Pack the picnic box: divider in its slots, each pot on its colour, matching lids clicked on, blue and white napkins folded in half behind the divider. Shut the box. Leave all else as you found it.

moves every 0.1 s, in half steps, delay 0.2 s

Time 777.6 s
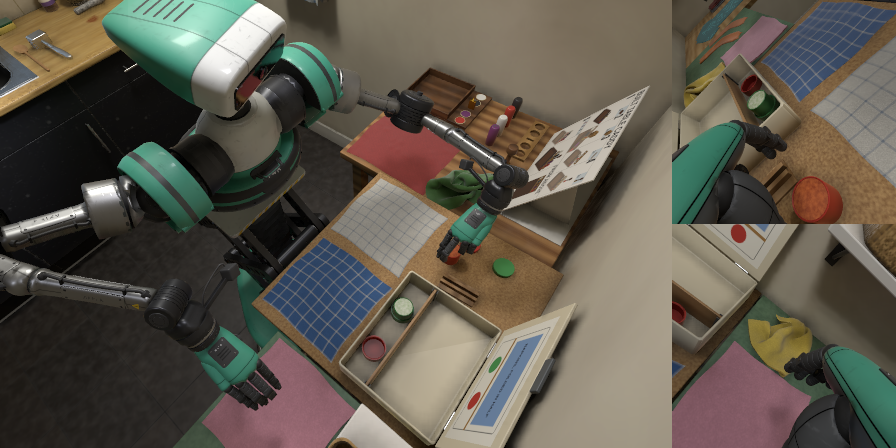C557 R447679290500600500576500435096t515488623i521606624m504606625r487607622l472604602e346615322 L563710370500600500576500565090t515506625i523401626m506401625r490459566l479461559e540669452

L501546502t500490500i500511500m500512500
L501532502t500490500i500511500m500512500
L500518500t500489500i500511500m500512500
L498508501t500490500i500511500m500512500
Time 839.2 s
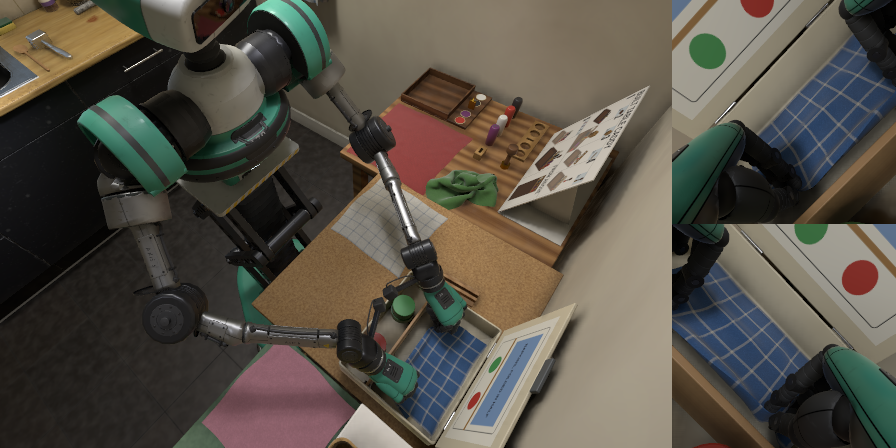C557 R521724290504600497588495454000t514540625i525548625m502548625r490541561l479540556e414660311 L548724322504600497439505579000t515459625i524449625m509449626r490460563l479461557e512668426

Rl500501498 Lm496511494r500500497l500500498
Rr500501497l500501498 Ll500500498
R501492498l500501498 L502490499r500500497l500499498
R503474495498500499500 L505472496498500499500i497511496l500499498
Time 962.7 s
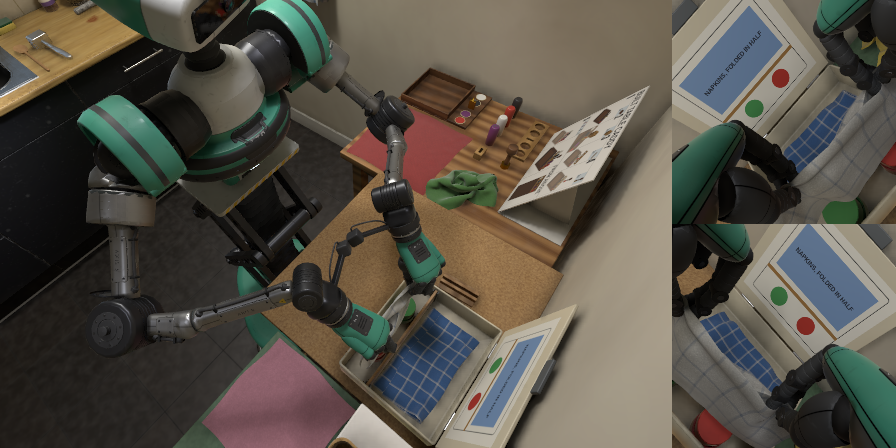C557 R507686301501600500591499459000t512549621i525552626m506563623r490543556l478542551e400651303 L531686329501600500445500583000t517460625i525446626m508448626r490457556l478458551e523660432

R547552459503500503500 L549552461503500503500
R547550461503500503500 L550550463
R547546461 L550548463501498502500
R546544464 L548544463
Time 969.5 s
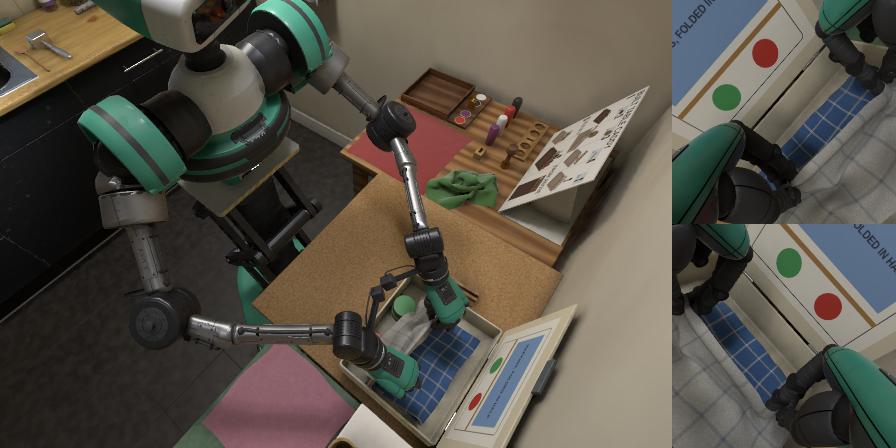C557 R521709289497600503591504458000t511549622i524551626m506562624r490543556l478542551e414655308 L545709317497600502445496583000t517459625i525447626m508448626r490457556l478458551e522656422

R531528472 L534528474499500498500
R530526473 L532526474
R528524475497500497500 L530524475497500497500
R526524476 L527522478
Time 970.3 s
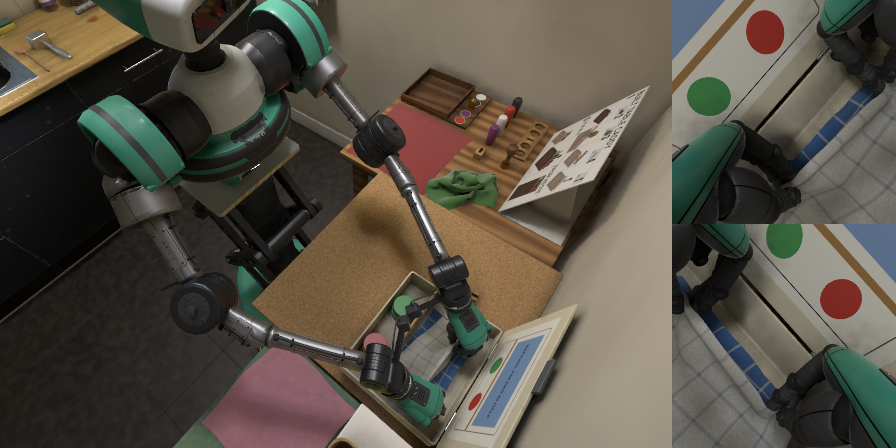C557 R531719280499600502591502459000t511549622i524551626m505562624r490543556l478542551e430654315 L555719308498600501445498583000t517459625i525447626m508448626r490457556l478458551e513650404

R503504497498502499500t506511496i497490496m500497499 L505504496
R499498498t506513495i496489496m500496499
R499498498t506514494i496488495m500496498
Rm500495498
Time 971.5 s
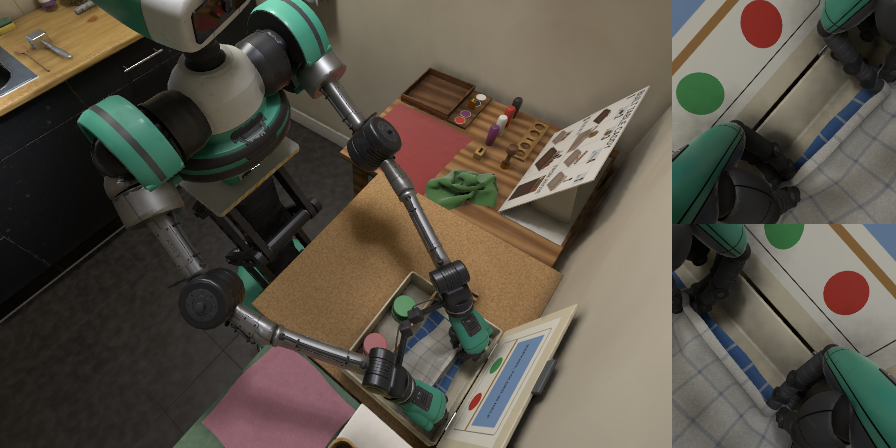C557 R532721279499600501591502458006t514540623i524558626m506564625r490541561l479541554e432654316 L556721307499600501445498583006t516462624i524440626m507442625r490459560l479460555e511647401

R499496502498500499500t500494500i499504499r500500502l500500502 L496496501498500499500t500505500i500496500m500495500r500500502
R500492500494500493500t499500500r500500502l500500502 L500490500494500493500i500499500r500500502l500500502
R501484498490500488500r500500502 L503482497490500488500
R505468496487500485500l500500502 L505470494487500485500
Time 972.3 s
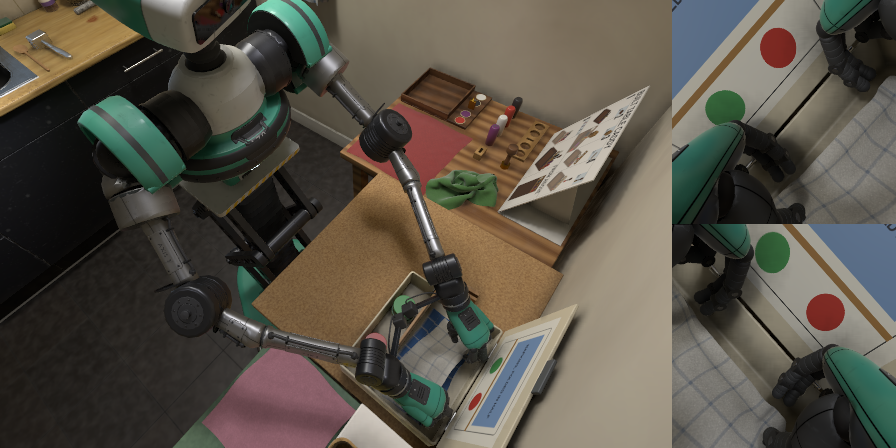C557 R533712278509599492590488459028t515525625i523568626m507568626r490541565l479540559e424656312 L557712306510599492445512583028t515475624i524432625m507431625r490460566l479461560e520650412

Rl500499501
R500500500500500500500
L500500500
hold
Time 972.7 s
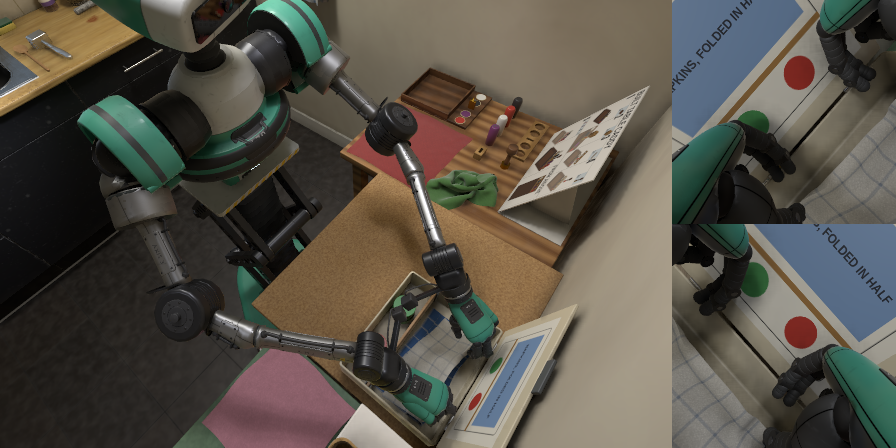C557 R533706278510599491590487459028t515525625i523568626m507568626r490540566l478539560e423655311 L557706306510599491445513583028t515475624i524432625m507431625r490460566l479461560e522649414

R491494505t500498500i500502500m500502500 L504494507498498501500t500504500i500496500m500497500
R459478524t500492500i500508500m500508500e448500480 L517476530488492508500t500509500i500491500m500491500e528502548
R425462544t500492500 L530458554477484515500t500511500i500490500m500490500
R406460556 L537452564472480519500t500508500
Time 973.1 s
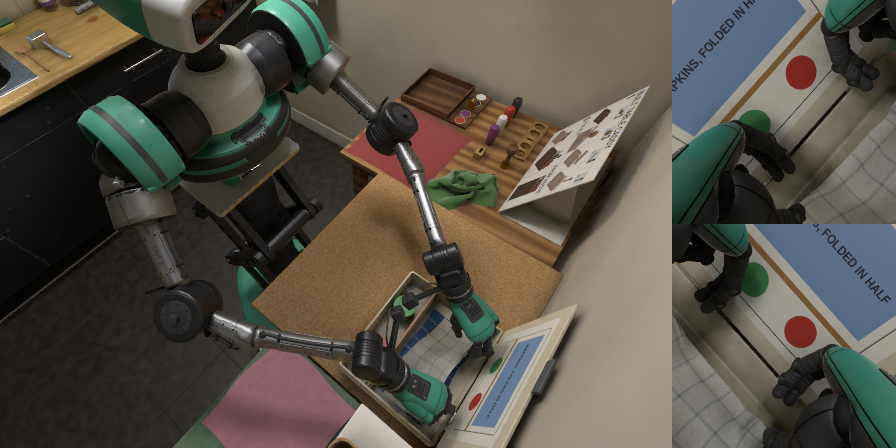C557 R530705280510599491590487459032t515523625i523571626m507571626r490540566l478539560e419655309 L558704308509599488443515581035t515478624i524428625m507428625r490460566l479461560e524650417

R401466560 L538458558470480519500
R398474557 L539466549470482519500
R397480555 L541472542470482519500
R393484548e397464490 L541476540470480519500
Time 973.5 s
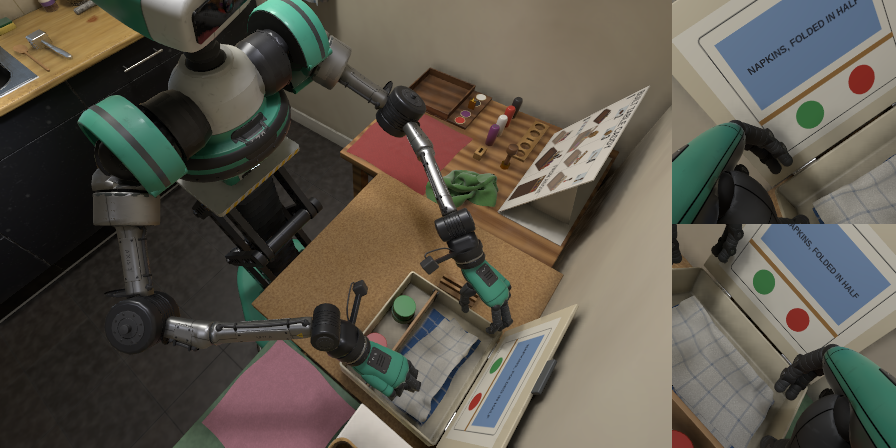C557 R507697293511599490590486459044t515517625i523576626m507576626r490540566l478539560e397654305 L567695320498594466429523567050t515486624i524421625m507421625r490460566l479461560e530652435

R390486544 L540476538470480519500
R386486539 L540476530470480519500
R387486535 L540474517470480519500
R385488533 L540476501470480519500
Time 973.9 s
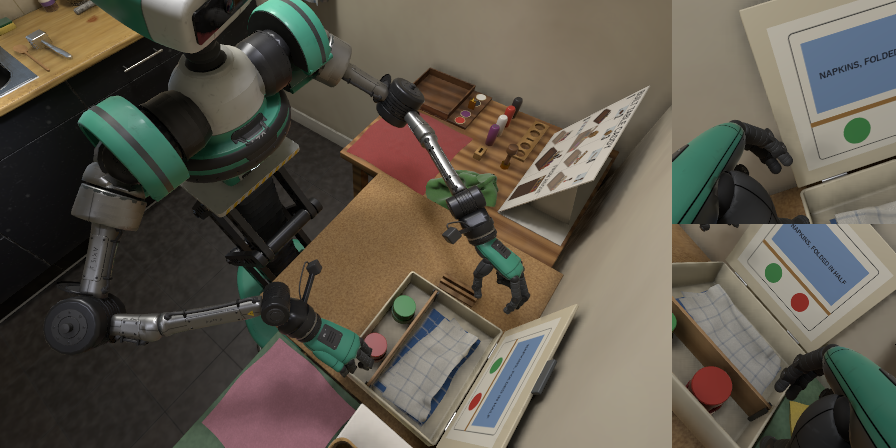C557 R488694300511599490590486459044t515517625i523576626m507576626r490540566l478539560e375645304 L574690326493585448419525553050t515486624i524421625m507421625r490460566l479461560e530655445

R396488530 L542474486470480517500
R435494521 L540476474471480517500
L541476469471480517500
L542476467470480519500e490502459
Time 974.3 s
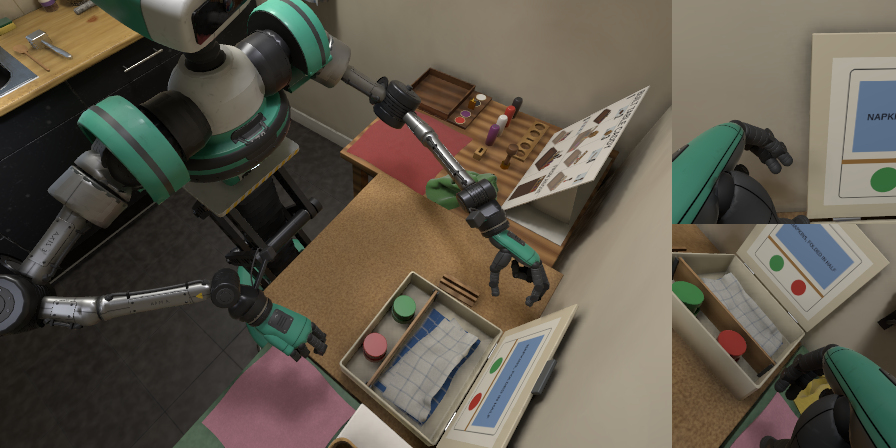C557 R468692306511599490590486459044t515517625i523576626m507576626r490540566l478539560e359627306 L582684324491571430409523535050t515486624i524421625m507421625r490460566l479461560e528658443

L537478470473482516500
L522484481484490509500
hold
L500498500498498501500
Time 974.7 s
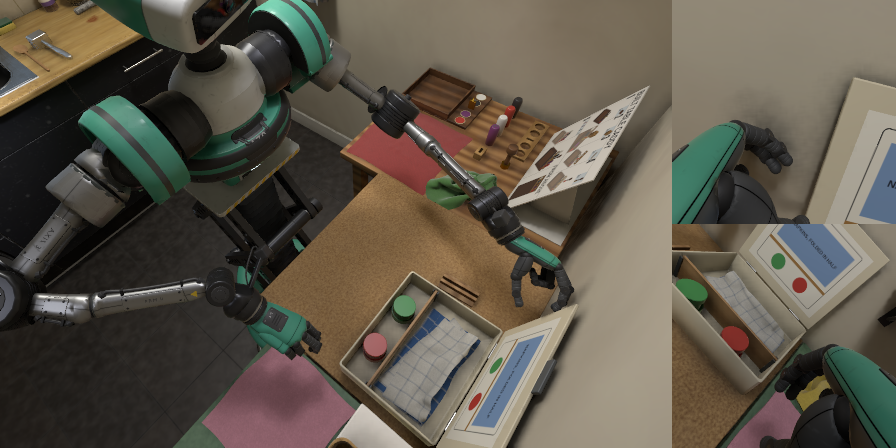C557 R468693306510599491590487459044t515517625i523576626m507576626r490540566l478539560e359627306 L590679317492557418404518522050t515486624i524421625m507421625r490460566l479461560e526658436

hold
L500500500
hold
hold
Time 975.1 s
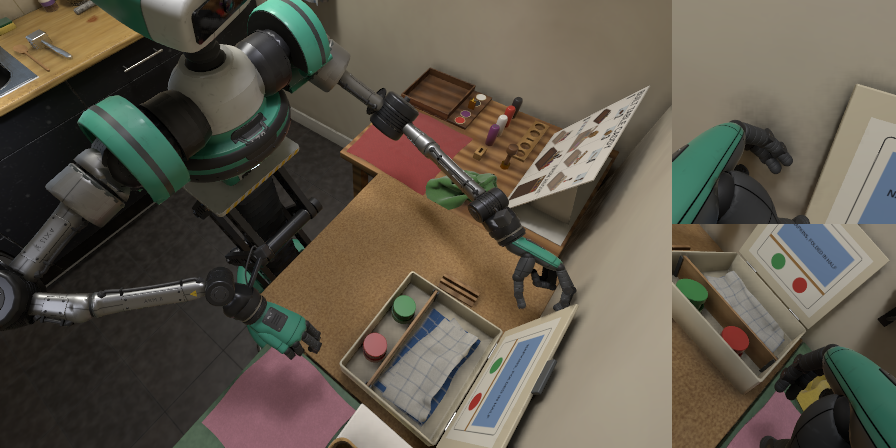C557 R468692306510599491590487459044t515517625i523576626m507576626r490540566l478539560e359627306 L590679317493556418404517521050t515486624i524421625m507421625r490460566l479461560e526658435

L500498500
L500496500
hold
hold
L499500498t500498500
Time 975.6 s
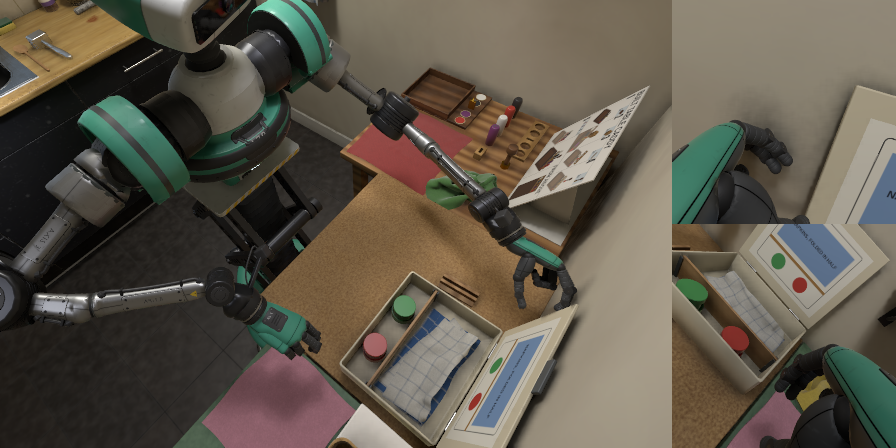C557 R468692306510599491590487459044t515517625i523576626m507576626r490540566l478539560e359627306 L590679317493556418404517521050t515486624i524421625m507421625r490460566l479461560e526658435

L489502484t500493500i500506500m500506500
L478502467499500498500t500487500i500511500m500512500
L471504458t500488500i500512500m500512500
L470504461499502498500t500489500i500512500m500512500
L468496482494508493500t500499500i500501500m500501500
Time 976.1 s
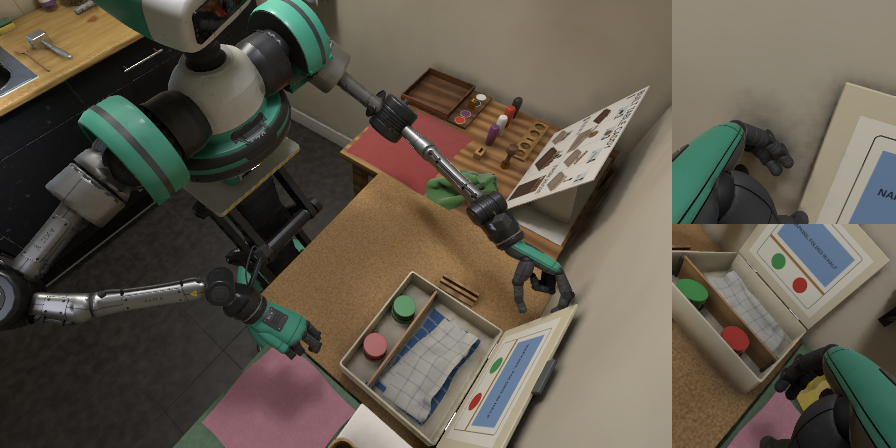C557 R468692306510599491590487459044t515517625i523576626m507576626r490540566l478539560e359627306 L587679313493556417404518521034t515477625i524429625m507429625r490460566l479461560e524659431

L466488506488516487500t500495498i500502499m500503499r500500498l500500498
L464486525484522482500t500498500i500501500m500504500r500500501l500501500
L460486534484526480500t500497500i500499500m500505500r500500501
L457490539483528478500t500498501l500500501
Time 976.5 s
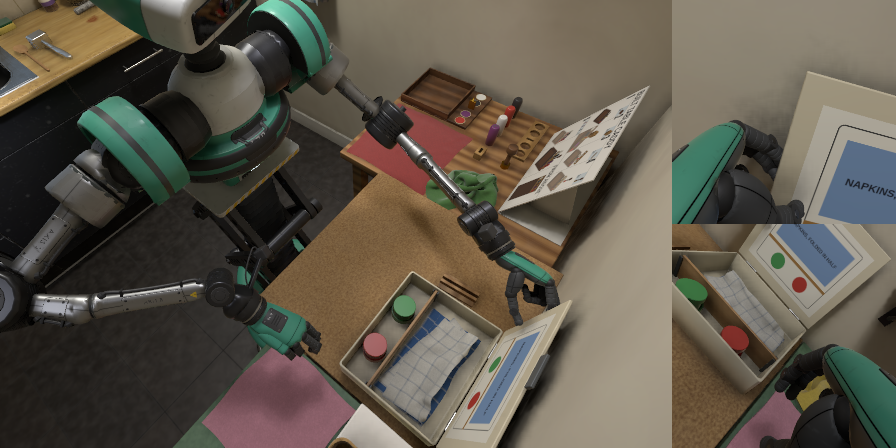C557 R468693306510599491590487459044t515517625i523576626m507576626r490540566l478539560e359627306 L580678310490552415407526527021t515470624i524434625m507435625r490460565l479461559e523661435

L454494542485528477500t500500499i500501500m500500499
L452498543486528475500t500495499i500505500m499503499r500500498l501499498
L451504546488526474500t500495498i500506499r500500497
L451510546490526472500t500495499l501500497
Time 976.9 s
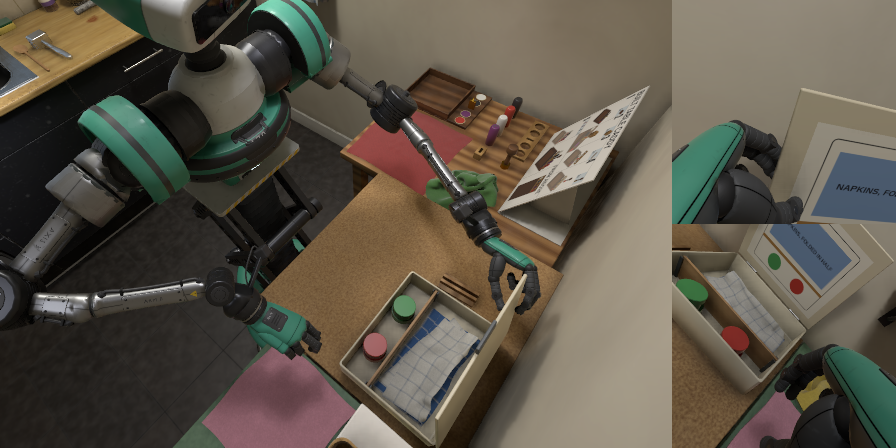C557 R468693306510599491590487459044t515517625i523576626m507576626r490540566l478539560e359627306 L571676318482545413419544539017t516468624i524434625m507438625r490460566l478461560e528658449

L449518546491526469500t500497499m500502499r500500497l500500497
L450522544493524469500t500505502i500498501m501499501r500500502l500500502
L450530544495522468500t500501500i500500501m501500500r500500502l500500502
L450536542496522466500t500498500i500501500m500501500r500499499l500500499
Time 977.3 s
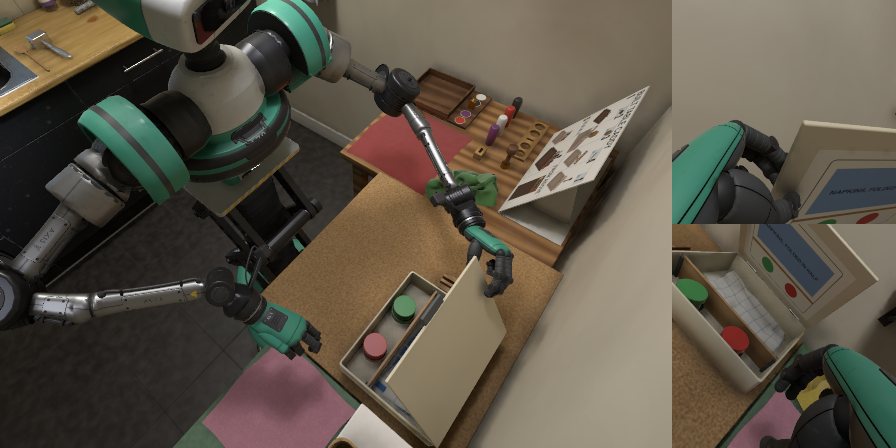C557 R468693306510599491590487459044t515517625i523576626m507576626r490540566l478539560e359627306 L560679327476544413438562548008t515464623i524439624m506442624r490460563l479461556e529655458

L452542541496520466500t500494498i499503499m500503499r500500497
L455548538498518463500t500501501i500501500m500498501r500500502l500500502
L456554536500516463500t500504502r500500502l500501502
L461556532500512465500t500505502r500500502
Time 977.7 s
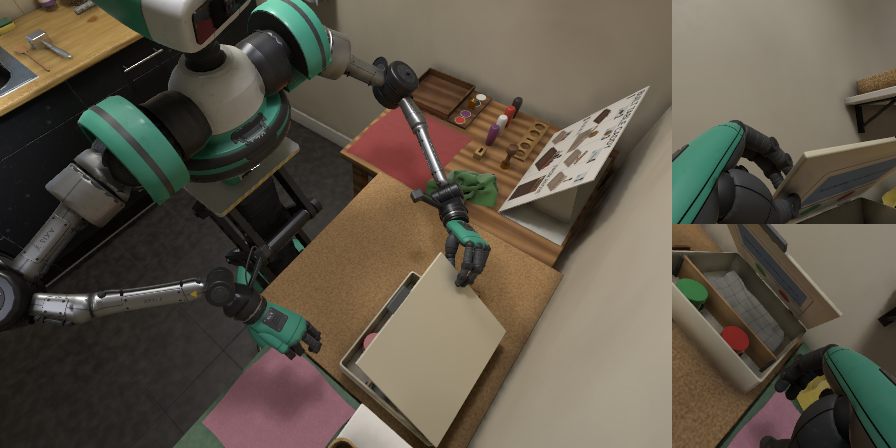C557 R468693306510599491590487459044t515517625i523576626m507576626r490540566l478539560e359627306 L550687336476548415462575553007t515463623i523440624m506443624r490459562l479461556e528656464

L467556528501510466500r500500501l500500501
L473550520500508473500
L480542516502506479500
L489532513501502483500
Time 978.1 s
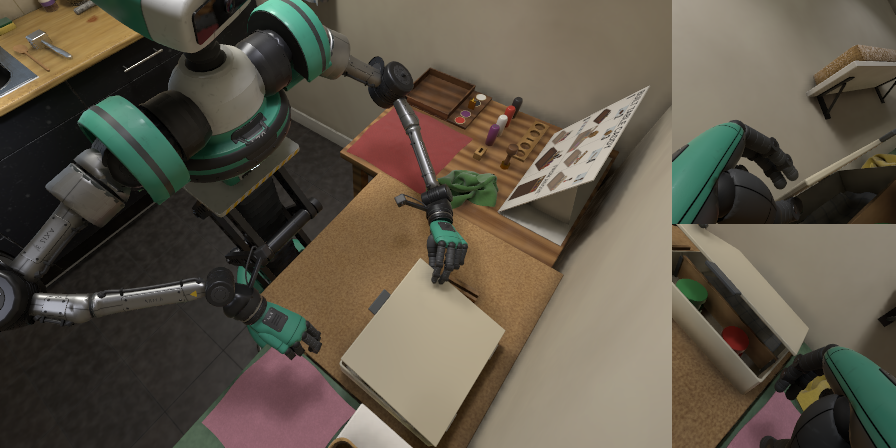C557 R468692306510599491590487459044t515517625i523576626m507576626r490540566l478539560e359627306 L542700343483554417488582556015t515469625i524439625m507440625r490460566l478461559e525659467

L496524516501502487500t500499499
L507514519500502492500t500498499
L515508523499500496500
L519506524497500497500
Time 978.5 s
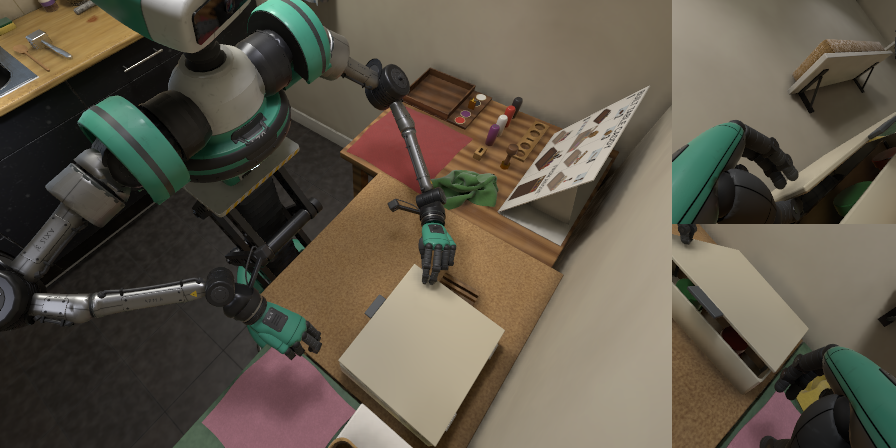C557 R468693306510599491590487459044t515517625i523576626m507576626r490540566l478539560e359627306 L541705346487556418497583556014t515469625i524439625m507439625r490460566l478461559e524660467

L517506524t500498500
L511504516499500498500
L504502505
hold
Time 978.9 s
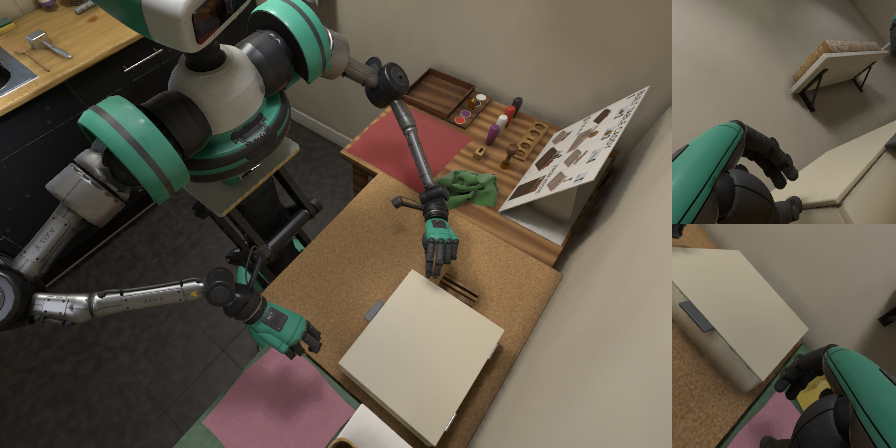C557 R468692306510599491590487459044t515517625i523576626m507576626r490540566l478539560e359627306 L545706350487555417499583555013t515467624i524439625m507439625r490460566l478461559e524660469

Lt500501500
L501498504t500503500i500497500m500497500
L511488524t500509500i500492500m500492500
L520476546t500513500i500486500m500486500
L522462562t500516500i500484500m500484500
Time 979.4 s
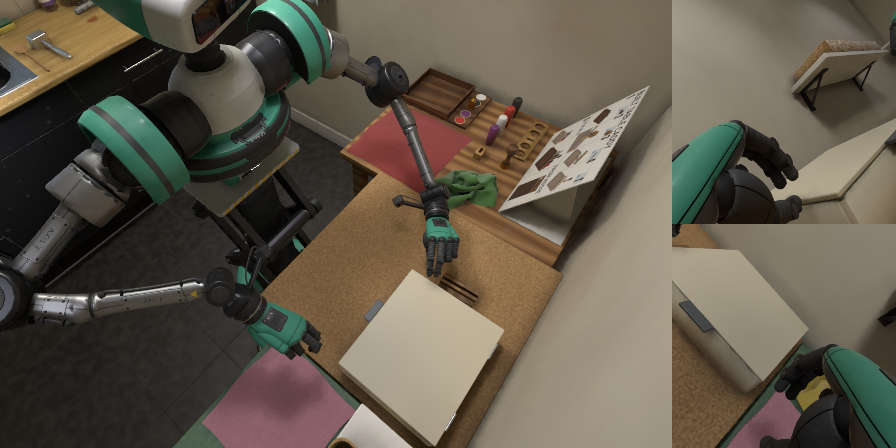C557 R468693306510599491590487459044t515517625i523576626m507576626r490540566l478539560e359627306 L545706351488555417499583555015t515468624i524438625m507438625r490460566l478461559e524659470

L516452570
L513442575
L510442572
L507462546
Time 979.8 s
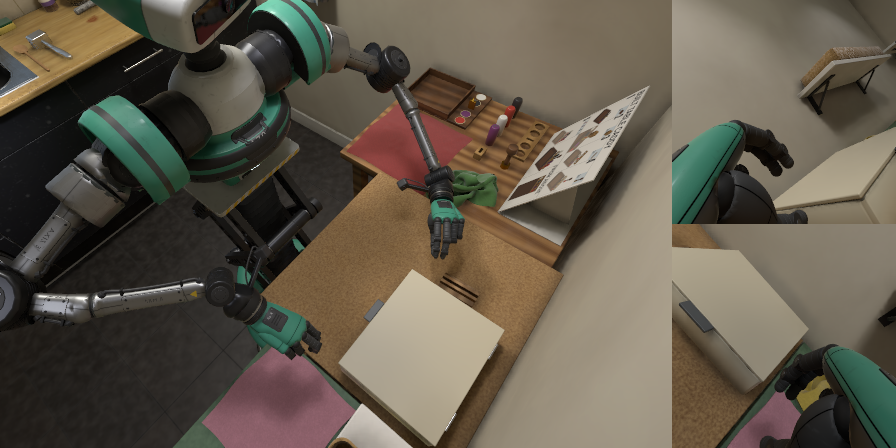C557 R468693306510599491590487459044t515517625i523576626m507576626r490540566l478539560e359627306 L549698364488555417499583555047t515484624i524422625m507422625r490460566l478461559e525649483

hold
L500498500
hold
hold
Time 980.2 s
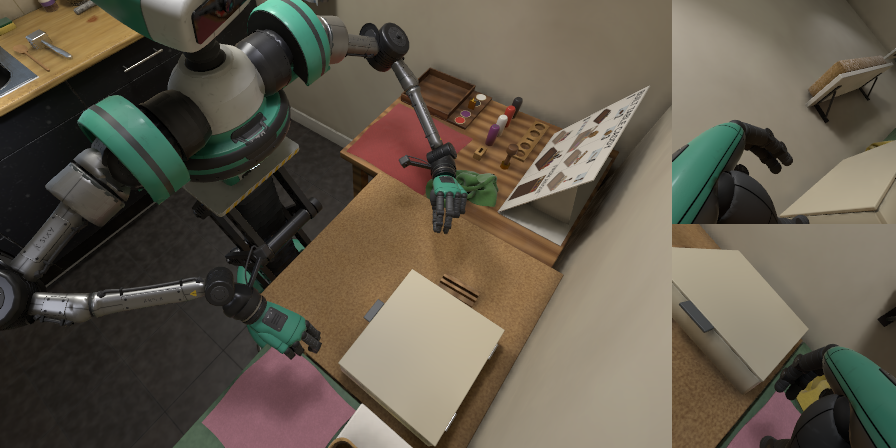C557 R468693306510599491590487459044t515517625i523576626m507576626r490540566l478539560e359627306 L550692372488555417499583555050t515486624i524421625m507421625r490460566l478461559e525645488

hold
hold
hold
hold
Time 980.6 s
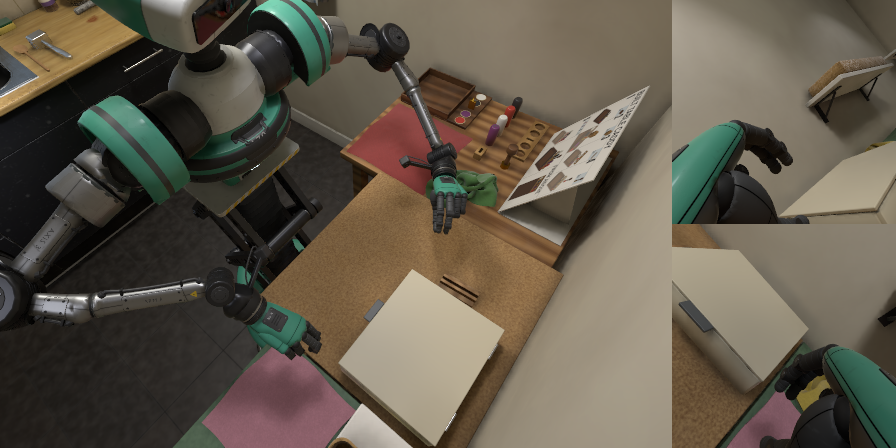C557 R468692306510599491590487459044t515517625i523576626m507576626r490540566l478539560e359627306 L550691372488555417499583555050t515486624i524421625m507421625r490460566l478461559e525645488

hold
hold
hold
hold
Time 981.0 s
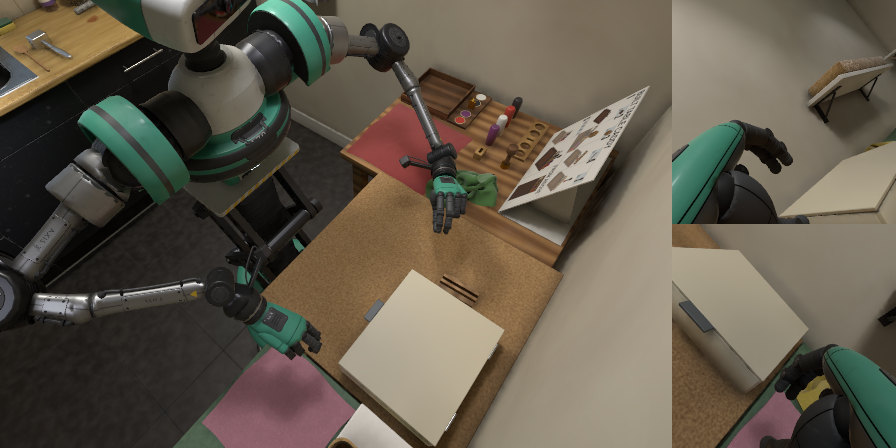C557 R468693306510599491590487459044t515517625i523576626m507576626r490540566l478539560e359627306 L550691372488555417499583555050t515486624i524421625m507421625r490460566l478461559e525645488

hold
hold
hold
hold
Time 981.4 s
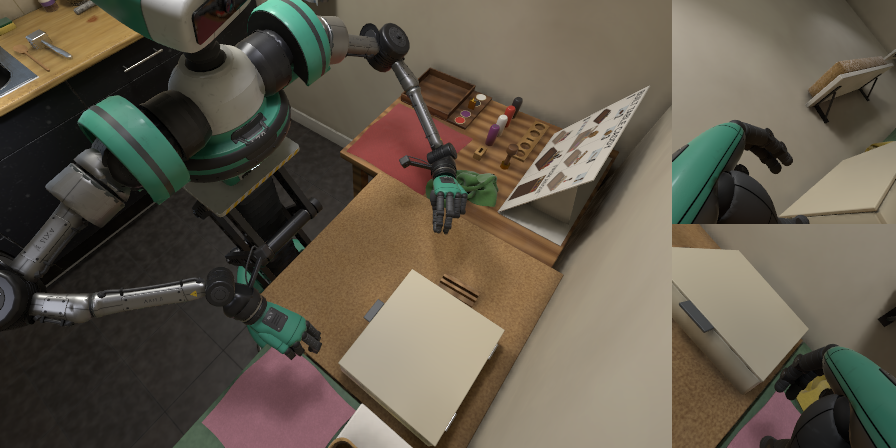C557 R468692306510599491590487459044t515517625i523576626m507576626r490540566l478539560e359627306 L550691372488555417499583555050t515486624i524421625m507421625r490460566l478461559e525645488

done
